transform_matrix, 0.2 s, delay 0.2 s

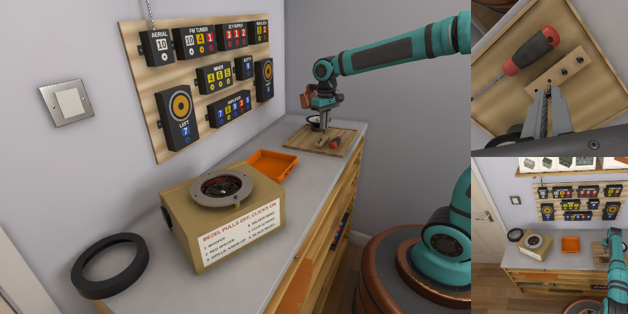R 504 -196 906, 0 0 -100, 57 82 0, 7. Camera 377 824 1301, 43 -78 -46, -90 -43 -10
matrix: -0.820 0.573 -0.004 0.504 0.573 0.820 0.001 -0.196 0.004 -0.002 -1.000 0.906; gripper: 0.007

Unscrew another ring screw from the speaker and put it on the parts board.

matrix: -0.820 0.572 -0.005 0.505 0.572 0.820 0.001 -0.196 0.005 -0.002 -1.000 0.885; gripper: 0.000
